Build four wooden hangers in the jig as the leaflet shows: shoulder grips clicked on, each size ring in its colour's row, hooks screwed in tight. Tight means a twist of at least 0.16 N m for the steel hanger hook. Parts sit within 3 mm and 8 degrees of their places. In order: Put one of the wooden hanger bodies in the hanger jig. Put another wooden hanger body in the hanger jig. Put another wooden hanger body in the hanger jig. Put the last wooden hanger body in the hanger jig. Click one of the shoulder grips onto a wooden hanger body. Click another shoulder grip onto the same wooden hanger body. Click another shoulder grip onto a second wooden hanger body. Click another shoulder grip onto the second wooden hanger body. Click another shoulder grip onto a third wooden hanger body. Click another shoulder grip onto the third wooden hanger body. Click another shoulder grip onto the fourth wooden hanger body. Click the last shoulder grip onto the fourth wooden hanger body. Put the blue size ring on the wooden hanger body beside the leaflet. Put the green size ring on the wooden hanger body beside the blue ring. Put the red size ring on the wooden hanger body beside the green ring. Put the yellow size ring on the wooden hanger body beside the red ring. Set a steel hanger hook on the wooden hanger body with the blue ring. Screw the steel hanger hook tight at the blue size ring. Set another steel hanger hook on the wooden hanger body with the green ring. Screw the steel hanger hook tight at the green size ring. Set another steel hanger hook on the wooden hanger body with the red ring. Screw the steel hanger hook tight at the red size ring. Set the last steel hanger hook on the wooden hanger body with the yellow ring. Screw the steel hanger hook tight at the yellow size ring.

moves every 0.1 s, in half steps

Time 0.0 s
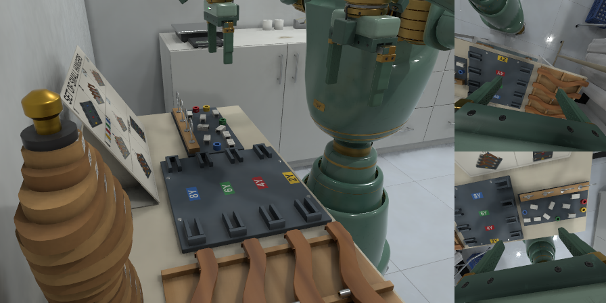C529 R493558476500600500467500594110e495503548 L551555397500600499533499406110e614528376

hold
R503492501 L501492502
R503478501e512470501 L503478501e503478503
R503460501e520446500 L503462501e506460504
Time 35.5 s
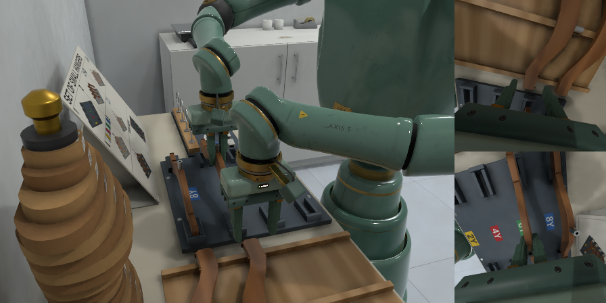C529 R491601417500600499404500473011e490537489 L509608366500600499404500473052e579552347

hold
L502498499
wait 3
R501500502 L501506502
R501502502 L502514499
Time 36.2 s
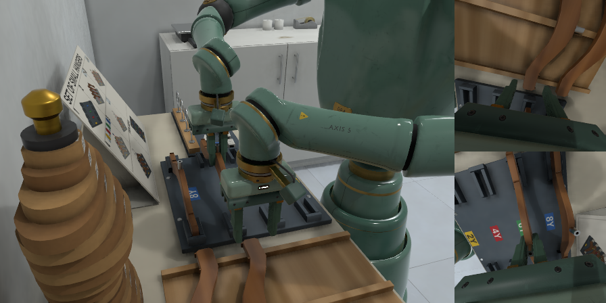C529 R491601417500600499404500473011e490537489 L509609366500600499404500473052e579552347

R501506502 L502524499
R498508501 L503530501
R498510501501502502500 L503528501
R501512502 L500524500
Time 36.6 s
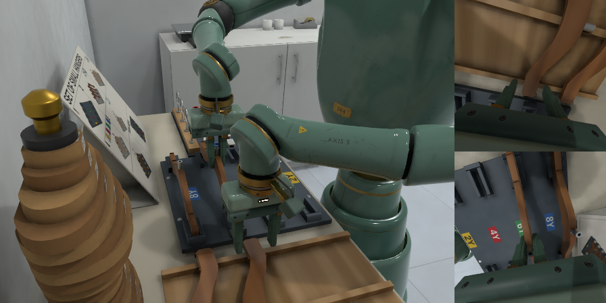C529 R491604418499600500403499474011e491538489 L510616366500600499404500473052e579554348

R503514501500500500500 L500518500
R501516502 L500512500
R500516500
R500512500
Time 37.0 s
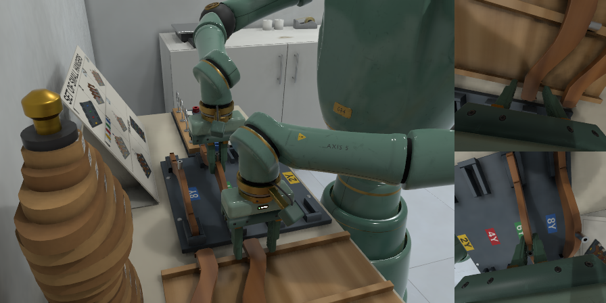C529 R491607417499600500404499473012e491540488 L510618366500600499404500473052e579556349

R501508502
L501498502500502500468
hold
hold
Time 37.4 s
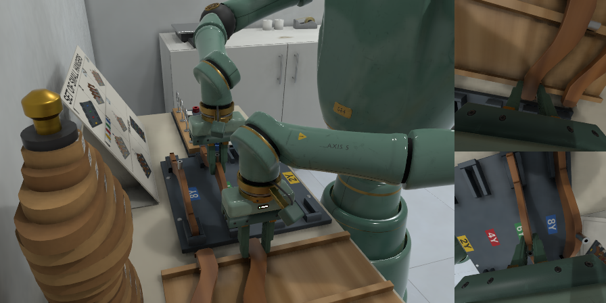C529 R491607417499600500404499474011e492540489 L510618366500600499404500474029e579556349

hold
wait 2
R500504504500500500528 L501486502
R499502503 L501472502
R499500503 L498458501497500508500
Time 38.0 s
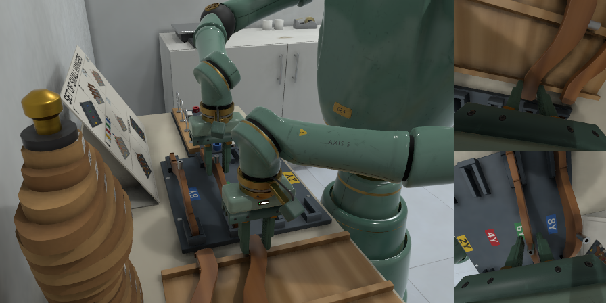C529 R491607417499600500404499473040e492540489 L510615366500600499404500474029e579555348

L493450503495500518500
R503492501 L487456506491500533500
R501484502 L481466507486500546500
R500462500 L479470507484500556500
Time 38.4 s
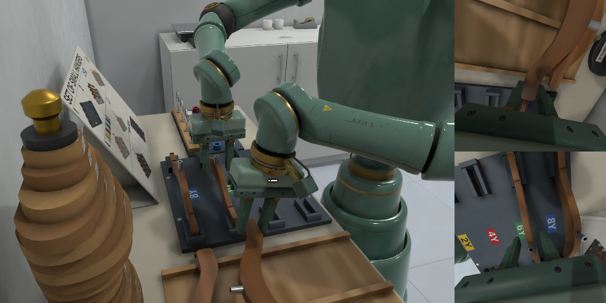C529 R491606417499600500404499473039e491539489 L507606367476597492407475474029e587554344

R499442498 L478468510485500558500
R501434493 L478466510483500559500
R501436484 L480466509483500559500
R499440474 L481464511484500560500
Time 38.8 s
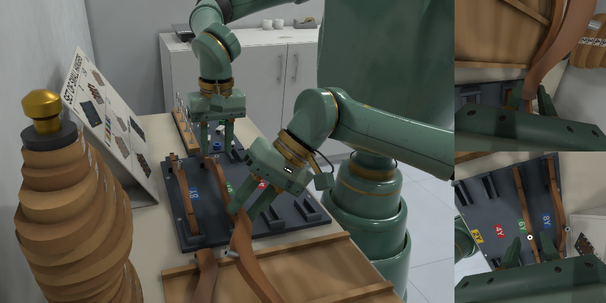C529 R491592416499600499404499474039e489531488 L502598369437576482427435481029e599559343

R498444468 L483462510484500560500
R500446467 L483460510484500560500
R499448470 L484460509483498559500
R499448470 L485460511483498559500
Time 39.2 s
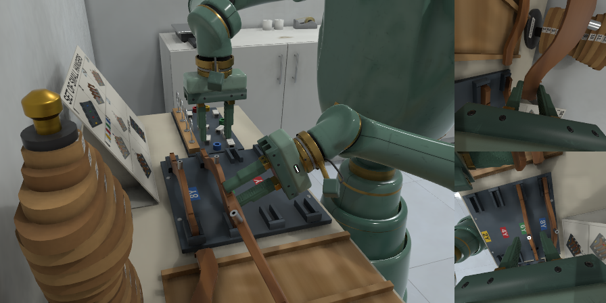C529 R491580408499600500404499474039e490524481 L498590371411538474463408490029e608567348

R500448467 L487462515485500558500
R498448468 L488470532487500548500e505538540
R498446468500500500500 L484478551489500534500e486538546
R498448468 L477488574495500518500e469538556
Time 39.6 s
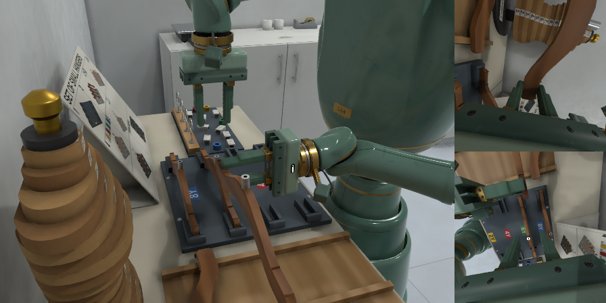C529 R490569401500600500404500473039e494516473 L495583378404502473497400500029e609575357

R499448470 L474498591e459538563
R500458476 L473500598e454536567
R501472482 L472500601e453530570
R500484491 L472500601e454524572
